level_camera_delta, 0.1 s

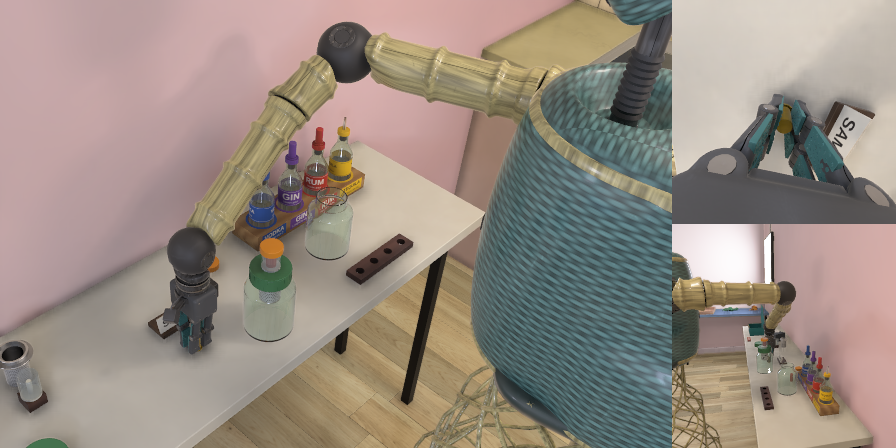R -183 1169 1040, 0 100 -1, -73 1 68, 13. Base. Camera 1197, 5 63 77, 100 -8 0

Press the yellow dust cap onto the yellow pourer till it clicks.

R500491500500500500487 B500500500
